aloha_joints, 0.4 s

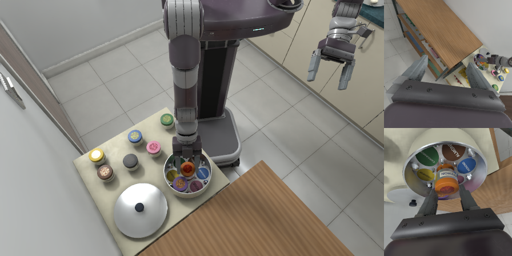R joints 6 53 40 80 0 -22 0, 524 -238 74, 49 -5 -87, 10 99 0, 53. L joints 32 -6 60 118 -62 -54 -159, 405 216 317, 76 -37 -53, -32 -93 18, 94. Torso joints 904. Base. Camera 846 -286 889, -51 9 -86, 16 99 1
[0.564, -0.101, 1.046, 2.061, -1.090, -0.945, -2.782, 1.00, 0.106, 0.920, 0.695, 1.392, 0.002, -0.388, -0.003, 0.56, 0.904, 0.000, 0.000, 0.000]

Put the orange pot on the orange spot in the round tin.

[0.565, -0.101, 1.046, 2.061, -1.090, -0.946, -2.783, 1.00, 0.105, 0.975, 0.694, 1.351, 0.004, -0.399, -0.005, 0.72, 0.904, 0.000, 0.000, 0.000]
